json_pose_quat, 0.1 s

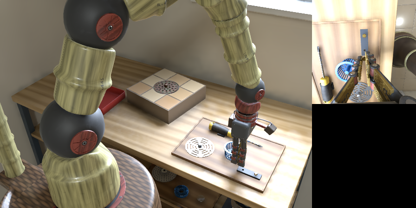R 509 -199 57, 1 0 -100, -100 -2 -1, 8. Base. Camera -290 -450 849, 66 48 -57, 57 -82 -3
{"arm": {"position": [0.509, -0.199, 0.057], "rotation": [0.004, -0.715, 0.699, -0.002], "gripper": 0.008}, "base": [0.000, 0.000, 0.000]}

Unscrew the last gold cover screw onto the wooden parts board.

{"arm": {"position": [0.509, -0.212, 0.054], "gripper": 0.006}}
